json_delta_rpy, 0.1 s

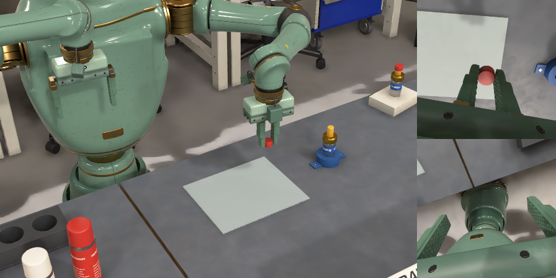R 399 -100 255, 0 0 -100, 0 -100 0, 110. L 504 302 106, 0 0 -100, 5 100 0, 22. Base. Camera 1660 -308 1004, -77 30 -56, 39 92 -3

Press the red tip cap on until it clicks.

{"left": {"position": {"x": 1.5, "y": 21.4, "z": 9.5}, "rotation": {"roll": 0.1, "pitch": -0.1, "yaw": 1.2}, "grip": 0.00}}
